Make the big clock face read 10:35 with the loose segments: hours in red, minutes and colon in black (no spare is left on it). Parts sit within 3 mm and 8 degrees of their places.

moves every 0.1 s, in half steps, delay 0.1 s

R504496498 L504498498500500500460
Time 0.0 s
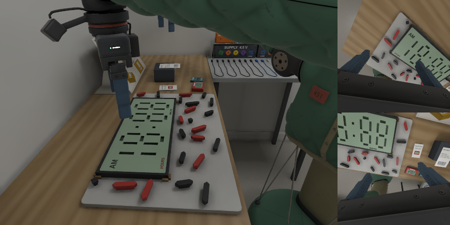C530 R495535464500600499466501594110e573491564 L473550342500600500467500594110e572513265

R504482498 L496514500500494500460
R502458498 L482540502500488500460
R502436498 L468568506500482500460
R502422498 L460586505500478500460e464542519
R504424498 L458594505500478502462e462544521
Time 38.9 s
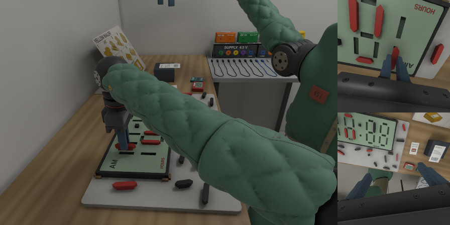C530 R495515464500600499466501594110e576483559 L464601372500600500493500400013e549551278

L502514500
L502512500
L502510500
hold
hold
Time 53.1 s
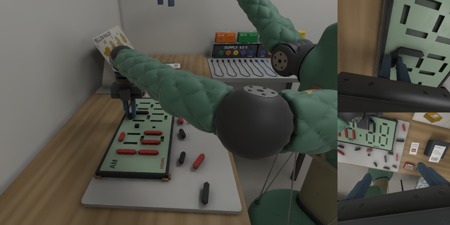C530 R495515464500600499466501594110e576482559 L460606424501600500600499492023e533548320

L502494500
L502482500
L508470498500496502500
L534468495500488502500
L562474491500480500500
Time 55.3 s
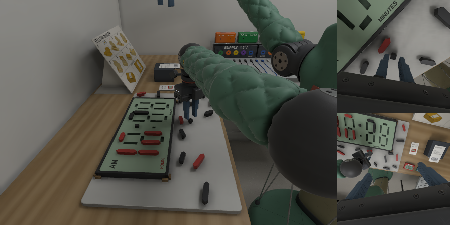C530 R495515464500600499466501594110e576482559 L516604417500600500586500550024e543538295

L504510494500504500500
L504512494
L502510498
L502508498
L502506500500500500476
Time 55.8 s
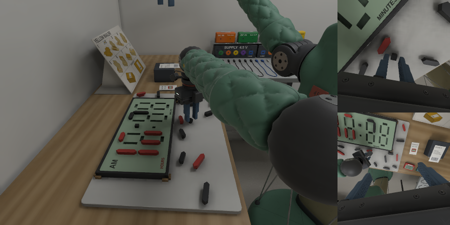C530 R495515464500600499466501594110e576482559 L516607416500600500587500549024e543540294

hold
L504500498
hold
L502498498
hold
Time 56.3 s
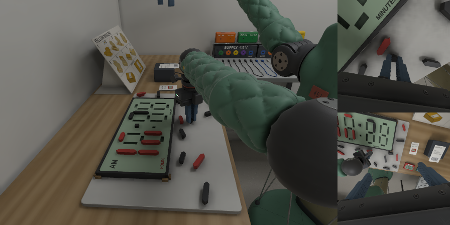C530 R495515464500600499466501594110e576482559 L516608416501600500587500549013e543541294

hold
L502478500
L498458498500502502500
L482448492500512502500
L462456483500524500500
L442472477500530500500e500506496
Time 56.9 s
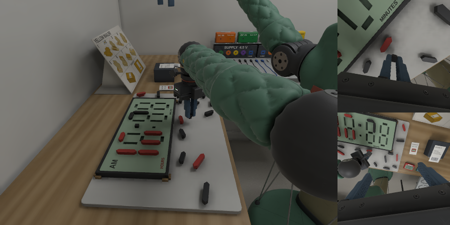C530 R495515464500600499466501594110e576482559 L514602416500600500589500546013e544538294

L430486475502534500500e498512498
L428496473500534500500
L428498473500534500500
L428498473500534502500
L430498475500532502500
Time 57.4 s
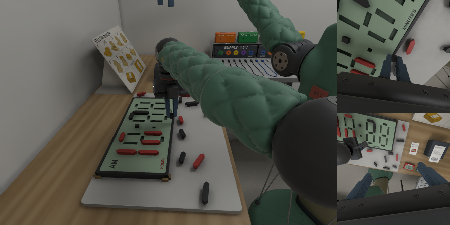C530 R495515464500600499466501594110e576482559 L496598409501600500598499517013e544540293

L442504477500530502500e492520510
L458512483500528502500e492516512
L478510490500518502500
hold
hold
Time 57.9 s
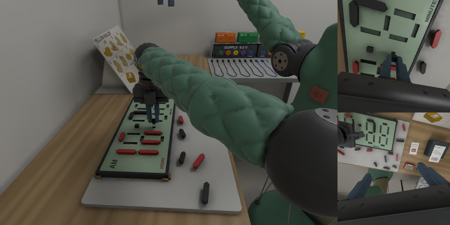C530 R495515464500600499466501594110e576482559 L483601405500600500600500492013e543544293

hold
hold
hold
L500508500
L500518500
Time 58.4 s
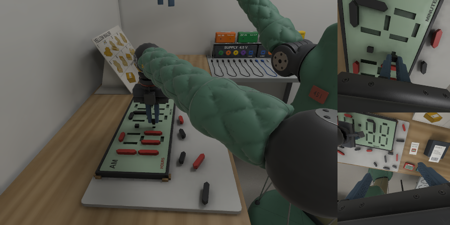C530 R495515464500600499466501594110e576482559 L482601405500600500600500492013e543544293

L500518500
L502512498
L502510498
L502512498
L502508500
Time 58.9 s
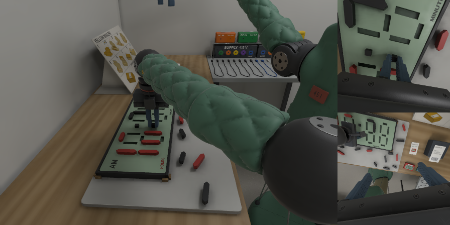C530 R495515464500600499466501594110e576482559 L482605405500600500600500492013e542546293

hold
hold
L502498500500500500511
hold
hold
L502498498
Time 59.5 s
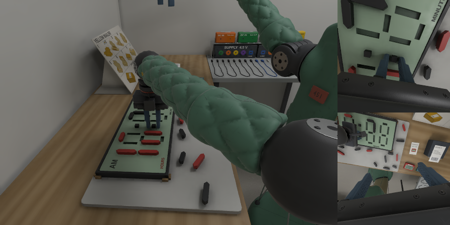C530 R495515464500600499466501594110e576482559 L482606405500600500600500492024e542547294

L504494498
L504482498
L508468498500498500500
L532466488500488500500
L560470479500476500500e519484466
L584480471500470500500e527482452
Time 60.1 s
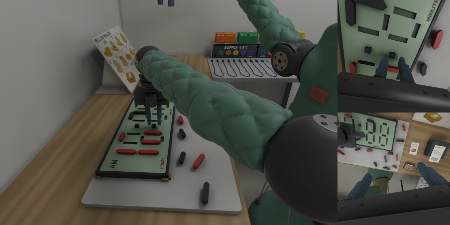C530 R495515464500600499466501594110e576482559 L485602404501600500600499496024e543545292

L599492467500468500500e529488450
L586514471500470500500
L564528479500474500500
L536522489500484498500
hold
